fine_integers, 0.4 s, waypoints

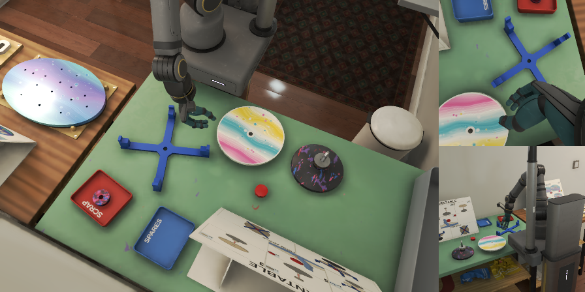R 323 150 96, -36 71 -60, 31 -52 -80, 21, tips 13 22 105, 18 56 105, 3 56 105. Base. Camera 759 361 851, -44 -18 -88, -42 91 3
32342,14978,9615,-21593,-5596,2384,2147,1275,2216,10465,1754,5613,10548,336,5633,10521,0,0,0

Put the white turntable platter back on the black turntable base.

32482,14481,4890,-22536,-4948,2214,2142,1289,2205,10466,1752,5630,10552,337,5615,10567,3,-13,-1
